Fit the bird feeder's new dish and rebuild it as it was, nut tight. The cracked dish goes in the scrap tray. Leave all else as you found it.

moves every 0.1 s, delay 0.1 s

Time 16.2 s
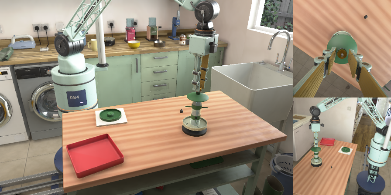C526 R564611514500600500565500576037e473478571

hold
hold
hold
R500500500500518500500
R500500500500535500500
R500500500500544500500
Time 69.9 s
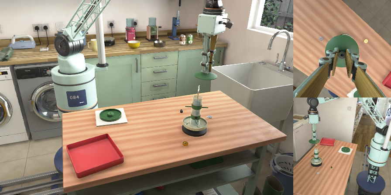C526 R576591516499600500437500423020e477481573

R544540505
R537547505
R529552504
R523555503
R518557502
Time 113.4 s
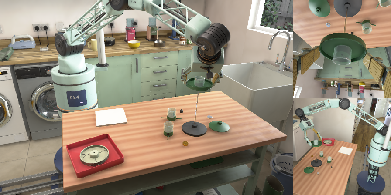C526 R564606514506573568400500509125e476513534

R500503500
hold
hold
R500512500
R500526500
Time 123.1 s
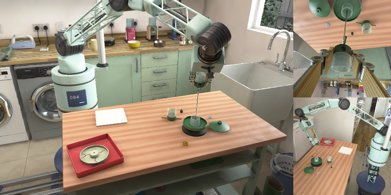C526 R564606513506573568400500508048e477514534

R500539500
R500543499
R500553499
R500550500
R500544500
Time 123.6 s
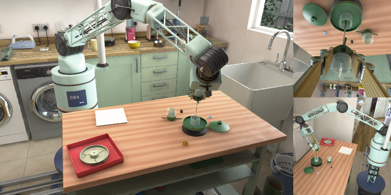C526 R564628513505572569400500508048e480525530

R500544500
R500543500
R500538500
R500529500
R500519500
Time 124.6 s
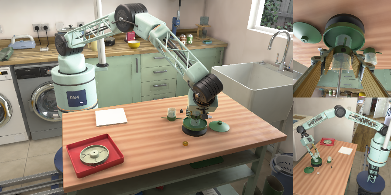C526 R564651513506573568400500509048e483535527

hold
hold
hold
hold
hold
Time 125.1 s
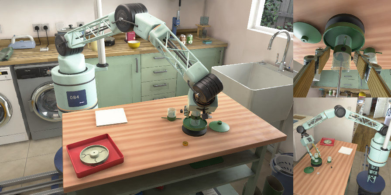C526 R564651513506573568400500509070e483535527

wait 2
R499490491499498500500
R498480482497496499500
R497467474494493498500
R497462475491489496500
R499461482489486496500
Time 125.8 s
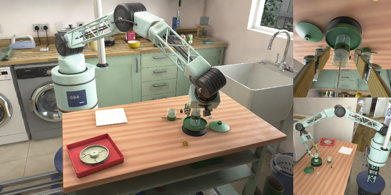C526 R564642505503577564400503502070e482532527

R499466495489485496505
R501473512488485496500
R501480527488486496500
R502486542489486496500
R500491549489487497500
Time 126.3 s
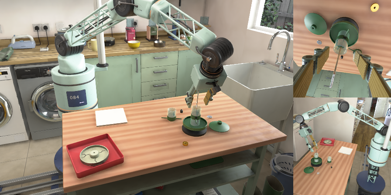C526 R564627509496587548403509476075e482511542

R493493552489487497500
R483491549488486496500
R470491539488485496500
R461492530489486496500
R459499520489486497500
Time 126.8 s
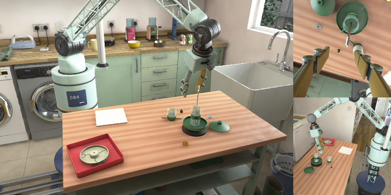C526 R555624532494596529413510451075e473481566

R461508513489486497500
R469523509489485497500
R475537505489486497500
R484547504490487498500
R490549503491489498500
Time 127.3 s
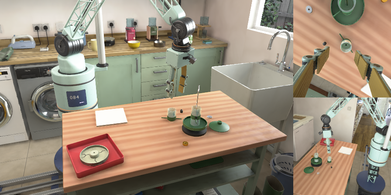C526 R538635538498600509429505430075e467471576

R496542501493492498500
R498530500495495499500
R500515500
R500506500499499500500
R500500500
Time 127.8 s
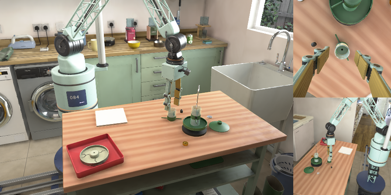C526 R536651539500600500437500422076e472475576

hold
R501502500
R500511500
R500521499
R500531499
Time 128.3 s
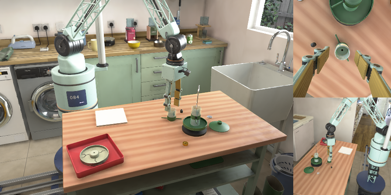C526 R536654539500600500437500422075e474477574

R500533500
R500528501
R500519500
R500509500
hold
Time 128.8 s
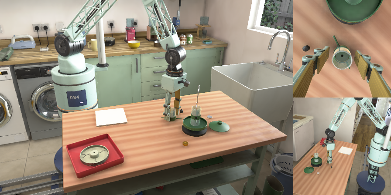C526 R536667538499600500437500422076e480485571

hold
hold
R500500500500500500468
hold
hold
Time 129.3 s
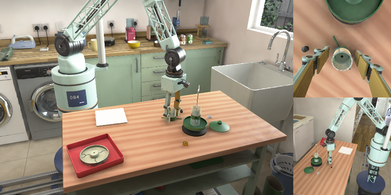C526 R536667538500600500437500422074e480485571

hold
hold
hold
hold
hold
R500487500500500500490
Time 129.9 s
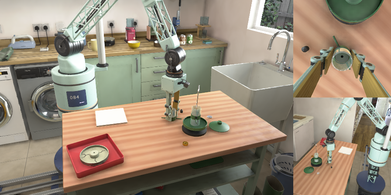C526 R536667538500600500437500422049e480485571

R500472500
R500456500
R501449499
R502446498
R504444497
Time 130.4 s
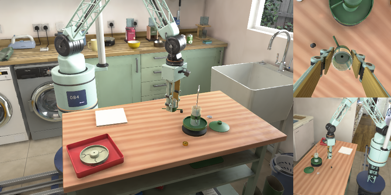C526 R536646538501600500437500422049e469472577

R506446495
R507445493
R510446491
R513447489
R517450485
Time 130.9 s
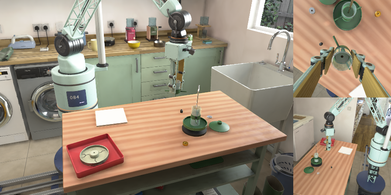C526 R541618535500600500437500422049e459462582

R521453481
R527460476
R532467471
R537475467
R537483466
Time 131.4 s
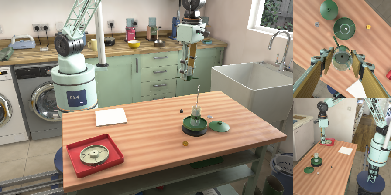C526 R555598522499600501437500422049e463467578

R531497472
R522509480
R512516489
R505516496
R501510499
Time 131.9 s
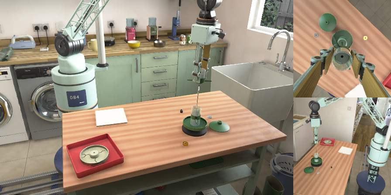C526 R565601514499600501437500422049e471476572

hold
R500500500
hold
hold
R500501500
R499502500
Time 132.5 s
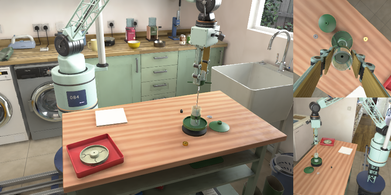C526 R565602514500600500437500422049e471476572

R499504500
R500505500
R501505500
R500504500
R500503500
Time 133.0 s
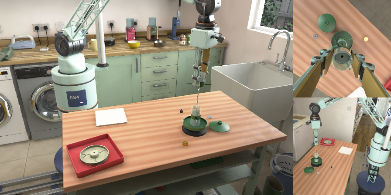C526 R564604514500600500437500422049e471477571

R500501500
hold
hold
R500510500
R500522500
R500534500
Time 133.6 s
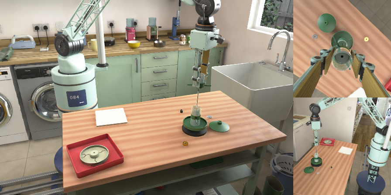C526 R565608514500600500437500422049e472478571

R500538500
R500540500
R500539500
R500536501
R500531500
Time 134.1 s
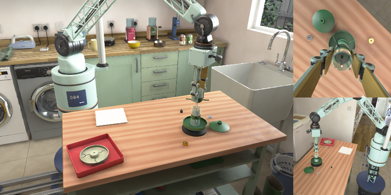C526 R565628514499600501437500422049e478485567

R499523500
R500516500
R500506500
hold
hold
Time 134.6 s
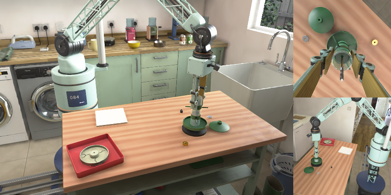C526 R564635514500600500437500422049e480488566

R500500500500500500521
hold
hold
hold
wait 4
R501488499
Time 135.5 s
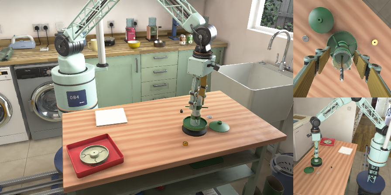C526 R564635514500600500437500422070e480488566

R505478495
R515477485
R526490475500500500478
R537507469
R542517471
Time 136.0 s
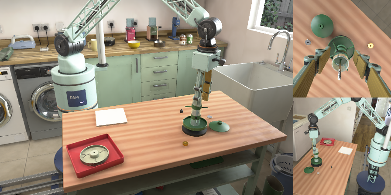C526 R572628507500600500437500422068e484495562

R544524485
R543527505
R538526527
R532528539
R523534539
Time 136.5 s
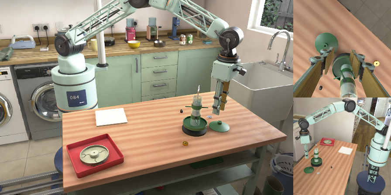C526 R593640508498600501437500422048e498515563

R517541531
R510543518
R505533508
R501518502
hold
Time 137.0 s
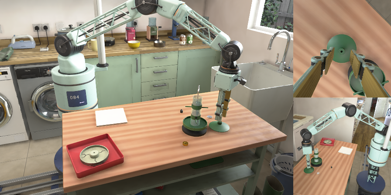C526 R599657519499600500437499422048e504522567

hold
R500499500
R500502500
R500507500
R500512500
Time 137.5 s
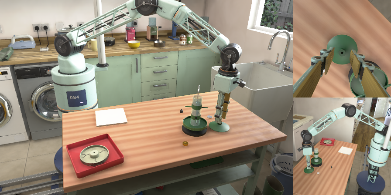C526 R599658519500600500437500422048e504522567

R500514500
R500511500
R500506500
hold
hold
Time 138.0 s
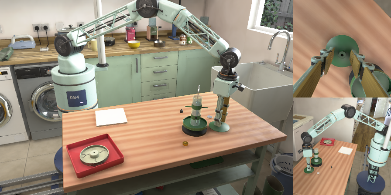C526 R599664519500600500437500422048e505525566

hold
R500500500500500500467
hold
hold
hold
hold
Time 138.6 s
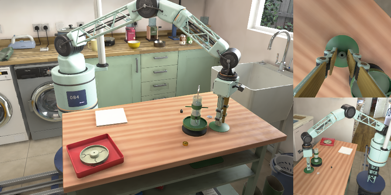C526 R599663519500600500437500422021e505524566

hold
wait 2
R500487500500500500490
R500471500
R499453500
R498446500
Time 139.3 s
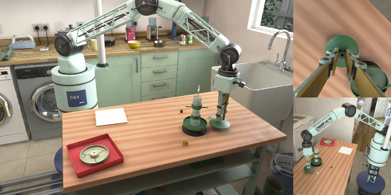C526 R599653519501600500437500422020e503518567

R496443500
R496442499
R494443499
R491444499
R487444498
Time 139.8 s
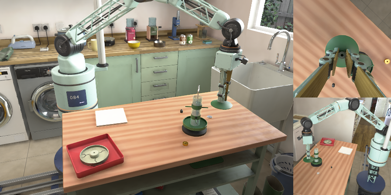C526 R596624519501600500437500422020e495504570

R484444497
R479447496
R474450496
R466456495
R459462494
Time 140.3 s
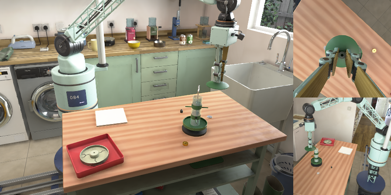C526 R584597517501600500437500422020e482487573

R455472493
R455483493
R466502495
R478518497
R491524499
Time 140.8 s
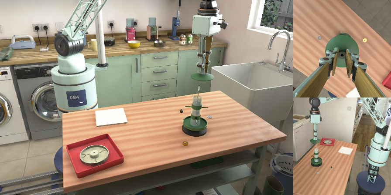C526 R565593514501600500437501422020e468473573

R497519500
R500509500
hold
hold
hold
R500501500
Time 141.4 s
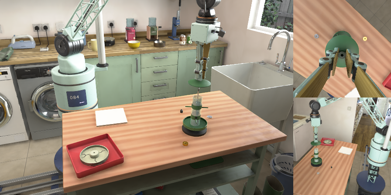C526 R565598514500600500437500422020e470475573

R500503500
R500505500
R500505500
R500505500
R500504500
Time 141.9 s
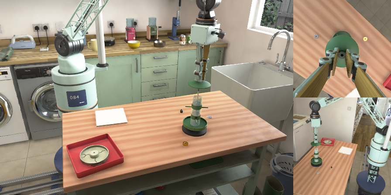C526 R565600514500600500437500422020e470475572

hold
hold
hold
R500512500
R500524500
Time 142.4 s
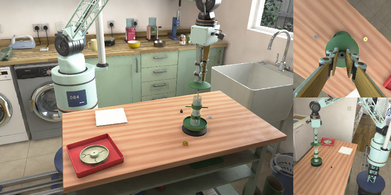C526 R565602514500600500437500422020e471476572

R500534499
R500532500
R500528500
R500519500
hold
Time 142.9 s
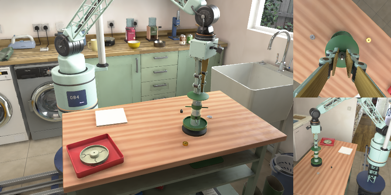C526 R565616514500600500437500422020e474481569

R500502500
hold
R500500500
R500500500500500500521
hold
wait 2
